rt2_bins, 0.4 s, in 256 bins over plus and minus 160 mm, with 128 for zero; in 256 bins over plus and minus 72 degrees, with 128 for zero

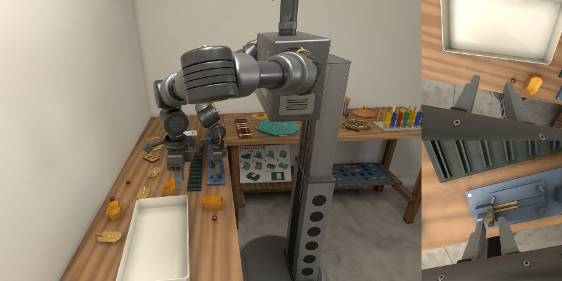R 322 -66 69, 1 0 -100, 0 -100 0, 21. L 441 340 284, 1 0 -100, 0 -100 0, 40. Base. Camera 318 1044 762, 3 -90 -43, -100 -1 -4

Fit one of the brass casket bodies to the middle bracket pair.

0 130 121 171 128 128 128 206 111 95 99 128 128 125 93 128 128 128
